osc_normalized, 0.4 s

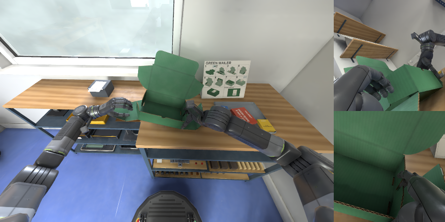R 472 -77 52, 2 53 -85, 97 -21 -11, 88, tips 3 25 127, 23 136 104, 4 121 113, -12 131 104, -31 125 83. L 519 203 85, 18 -85 -50, -5 50 -87, 39, tips 15 -18 124, 21 -72 125, 4 -72 125, -12 -73 122, -27 -75 109. Base. Head 0 42. Camera 124 1 518, 68 0 -74, 0 -100 0

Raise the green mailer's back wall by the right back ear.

[0.001, -0.003, -0.001, 0.000, 0.000, 0.000, -0.82, 0.000, 0.000, 0.000, 0.000, 0.000, 0.000, 0.000, 0.000, 0.000, 0.000, 0.000, 0.000, 0.000, 0.000, 0.000, 0.007, -0.257, 0.016, 0.072, 0.001, -0.070, 0.24, -0.001, -0.008, 0.000, 0.000, 0.000, 0.000, 0.000, 0.000, 0.000, 0.000, 0.000, 0.000, 0.000, 0.000, 0.000, 0.000, 0.000, 0.000, 0.000, 0.000]
